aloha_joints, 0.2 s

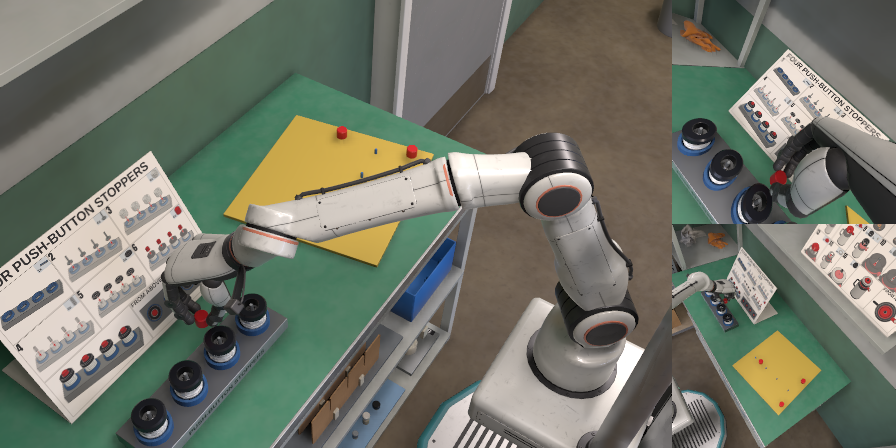R joints -37 19 89 -35 43 26, 634 397 136, 4 1 -100, 96 27 4, 18, tips 22 46 176, 34 84 178, 9 85 178, -14 60 80, -31 60 72. Torso joints 373. Base. Camera 15 884 1201, 38 -56 -74, -83 -56 0
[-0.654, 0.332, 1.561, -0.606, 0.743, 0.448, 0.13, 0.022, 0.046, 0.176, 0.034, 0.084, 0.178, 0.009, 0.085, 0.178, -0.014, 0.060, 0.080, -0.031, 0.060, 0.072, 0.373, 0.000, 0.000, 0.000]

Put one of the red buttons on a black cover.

[-0.740, 0.408, 1.457, -0.693, 0.818, 0.565, 0.02, 0.022, 0.055, 0.174, 0.034, 0.081, 0.177, 0.009, 0.081, 0.176, -0.015, 0.061, 0.080, -0.031, 0.060, 0.072, 0.373, 0.000, 0.000, 0.000]
